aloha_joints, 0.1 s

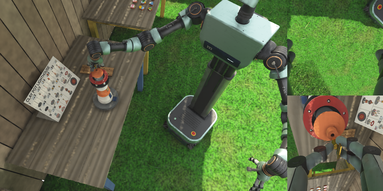R joints 58 27 50 -5 -106 28, 607 -562 441, -6 -33 -94, 62 -75 23, 3, tips 0 -11 145, 12 9 147, -12 9 146. L joints 15 50 88 50 -103 33, 466 511 339, 1 -1 -100, -83 -56 0, 126, tips 0 79 143, 12 -78 144, -12 -78 144. Torso joints 881. Base. Camera 975 203 1444, -36 -34 -87, -69 73 0
[0.255, 0.874, 1.543, 0.881, -1.799, 0.575, 1.00, 0.000, 0.079, 0.143, 0.012, -0.078, 0.144, -0.012, -0.078, 0.144, 1.007, 0.471, 0.871, -0.088, -1.846, 0.487, 0.02, 0.000, -0.011, 0.145, 0.012, 0.009, 0.147, -0.012, 0.009, 0.146, 0.881, 0.000, 0.000, 0.000]

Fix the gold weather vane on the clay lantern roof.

[0.255, 0.874, 1.542, 0.881, -1.798, 0.574, 1.00, 0.000, 0.080, 0.143, 0.012, -0.078, 0.145, -0.012, -0.077, 0.145, 1.001, 0.472, 0.874, -0.083, -1.843, 0.495, 0.00, 0.000, -0.007, 0.144, 0.012, 0.005, 0.145, -0.012, 0.008, 0.146, 0.882, 0.000, 0.000, 0.000]
